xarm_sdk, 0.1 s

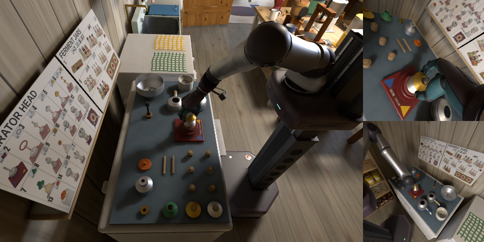R 486 -6 126, 2 0 -100, 87 49 2, 55, tips 15 10 125, 24 81 125, 7 80 125, -10 40 64, -22 39 58. Base. Camera 562 585 801, -4 -64 -77, -100 1 4
arm.set_servo_cartesian([486.3, -6.2, 126.3, 178.8, 0.5, 119.2])
arm.set_gripper_position(486)
arm.move_thumb(14.7, 10.4, 124.7)
arm.move_index(23.5, 80.6, 125.3)
arm.move_middle(6.6, 80.0, 125.4)
arm.move_ring(-10.0, 40.0, 64.3)
arm.move_little(-21.7, 38.8, 58.3)
base.move(0.0, 0.0, 0.0)

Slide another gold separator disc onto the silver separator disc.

arm.set_servo_cartesian([486.2, -6.0, 105.7, 178.7, 0.7, 119.2])
arm.set_gripper_position(461)
arm.move_thumb(14.7, 11.5, 124.6)
arm.move_index(23.6, 80.3, 125.2)
arm.move_middle(6.6, 79.2, 125.1)
arm.move_ring(-10.1, 40.1, 64.2)
arm.move_little(-21.5, 38.9, 58.6)
base.move(-0.1, 0.2, 0.0)
